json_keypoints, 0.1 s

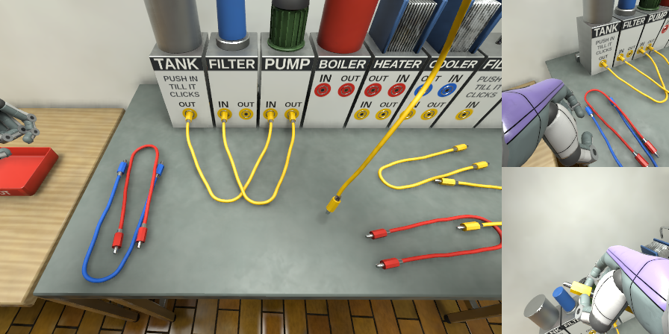R 462 -139 552, 43 75 -51, 87 -50 0, 3, tips 18 33 107, 18 57 109, 7 45 63, -10 43 56. L 419 398 193, -26 -42 -87, -96 17 20, 15, tips 17 -26 106, 17 -68 108, 6 -43 74, -10 -40 66. Base. Head 0 52. Camera 142 0 501, 62 0 -79, 0 -100 0
{"right": {"points": [410.3, -228.8, 613.1, 452.4, -133.5, 552.4, 472.0, -144.8, 552.4], "thumb": [17.9, 33.4, 106.8], "index": [18.2, 57.4, 109.4], "middle": [6.5, 44.7, 62.8], "ring": [-10.1, 42.9, 56.1]}, "left": {"points": [450.4, 448.1, 297.0, 402.4, 400.9, 196.1, 436.4, 394.8, 189.0], "thumb": [17.0, -25.6, 106.1], "index": [17.1, -68.3, 107.6], "middle": [6.5, -43.3, 73.9], "ring": [-10.2, -40.0, 65.9]}, "base": [0.0, 0.0, 0.000], "head": [0.000, 0.906]}

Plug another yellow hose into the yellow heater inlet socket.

{"right": {"points": [440.3, -216.9, 615.1, 483.6, -124.3, 551.5, 500.8, -134.5, 551.5], "thumb": [21.0, 57.8, 88.9], "index": [25.2, 28.3, 86.8], "ring": [-10.0, 42.5, 56.3]}, "left": {"points": [450.9, 448.5, 296.7, 402.8, 401.2, 195.8, 437.0, 395.1, 188.6], "index": [16.5, -69.1, 107.5], "middle": [6.5, -43.4, 73.8], "ring": [-10.2, -40.1, 65.5]}, "head": [0.002, 0.906]}
